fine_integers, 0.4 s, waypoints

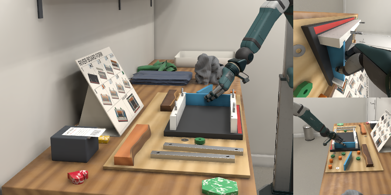R 531 -458 67, 1 -74 -68, 100 7 -6, 12, tips 15 31 125, 21 59 126, 4 58 126. Base. Camera 2220 -321 462, -95 -22 -23, -23 97 -1
53122,-45784,6664,16595,18220,-7909,1179,1536,3132,12459,2099,5860,12602,415,5762,12561,0,0,0

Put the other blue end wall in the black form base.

53119,-45785,6650,16596,18224,-7907,2979,1534,2375,12451,2107,6863,12548,413,6883,12535,-5,0,-1
